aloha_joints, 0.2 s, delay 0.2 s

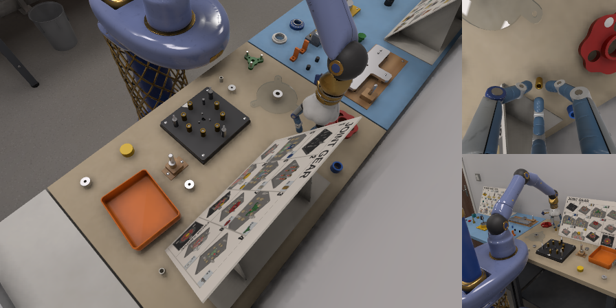R joints -14 52 -18 80 15 51 -17, 609 10 897, -1 -4 -100, 99 15 -1, 26, tips 0 -22 147, 18 10 147, -18 10 146. Torso joints 584. Base. Camera 715 -445 1517, -30 36 -88, 73 68 3
[-0.237, 0.902, -0.320, 1.402, 0.268, 0.889, -0.293, 0.18, 0.000, -0.022, 0.147, 0.018, 0.010, 0.147, -0.018, 0.010, 0.146, 0.584, 0.000, 0.000, 0.000]

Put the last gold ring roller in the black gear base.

[-0.230, 0.942, -0.307, 1.406, 0.276, 0.842, -0.297, 0.18, 0.000, -0.022, 0.147, 0.018, 0.010, 0.147, -0.018, 0.010, 0.146, 0.584, 0.000, 0.000, 0.000]
